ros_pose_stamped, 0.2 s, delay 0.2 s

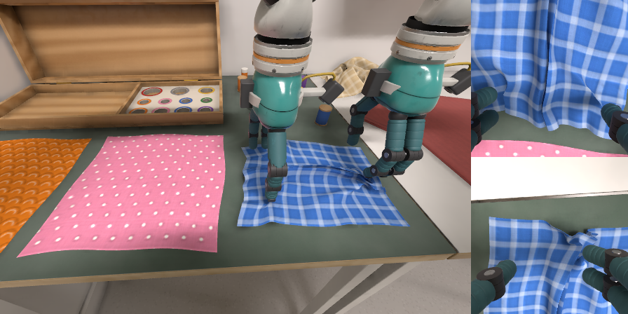R 434 -231 46, 0 -1 -100, -100 0 0, 60, tips 0 -39 146, 12 38 147, -12 38 147. L 424 -64 39, 0 1 -100, -100 -1 0, 95, tips 0 57 146, 12 -55 147, -12 -55 147. Base. Head -3 42. Camera 191 -4 264, 74 -4 -67, -5 -100 0
right_pose: {position: {x: 0.4337, y: -0.2306, z: 0.0456}, orientation: {x: 0.706, y: -0.708, z: 0.006, w: 0.003}}
right_gripper: {position: 0.0599}
right_thumb: {thumb_x: 0.0000, thumb_y: -0.0391, thumb_z: 0.1457}
right_index: {index_x: 0.0115, index_y: 0.0379, index_z: 0.1467}
right_middle: {middle_x: -0.0115, middle_y: 0.0380, middle_z: 0.1467}
left_pose: {position: {x: 0.4241, y: -0.0636, z: 0.0391}, orientation: {x: -0.710, y: 0.704, z: 0.001, w: 0.005}}
left_gripper: {position: 0.0947}
left_thumb: {thumb_x: 0.0000, thumb_y: 0.0567, thumb_z: 0.1462}
left_index: {index_x: 0.0115, index_y: -0.0551, index_z: 0.1470}
left_middle: {middle_x: -0.0115, middle_y: -0.0551, middle_z: 0.1471}
base: {forward: 0.0000, left: 0.0000, turn_left: 0.000}
head: {pan: -0.053, tilt: 0.733}

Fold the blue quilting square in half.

right_pose: {position: {x: 0.4287, y: -0.2304, z: 0.0516}, orientation: {x: 0.706, y: -0.708, z: 0.006, w: 0.004}}
right_gripper: {position: 0.0600}
right_thumb: {thumb_x: 0.0000, thumb_y: -0.0394, thumb_z: 0.1452}
right_index: {index_x: 0.0115, index_y: 0.0383, index_z: 0.1465}
right_middle: {middle_x: -0.0115, middle_y: 0.0374, middle_z: 0.1466}
left_pose: {position: {x: 0.4221, y: -0.0623, z: 0.0466}, orientation: {x: -0.711, y: 0.703, z: 0.002, w: 0.005}}
left_gripper: {position: 0.1029}
left_thumb: {thumb_x: 0.0000, thumb_y: 0.0601, thumb_z: 0.1460}
left_index: {index_x: 0.0115, index_y: -0.0590, index_z: 0.1468}
left_middle: {middle_x: -0.0115, middle_y: -0.0593, middle_z: 0.1469}
